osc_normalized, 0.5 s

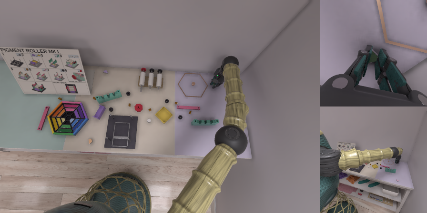R 975 -538 24, 0 -1 -100, 81 59 0, 18. Base. Camera 364 -211 1000, 36 2 -93, 18 -98 5

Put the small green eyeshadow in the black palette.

[-0.135, 0.262, 0.326, -0.001, -0.003, -0.056, 0.85, 0.000, 0.000, 0.000]
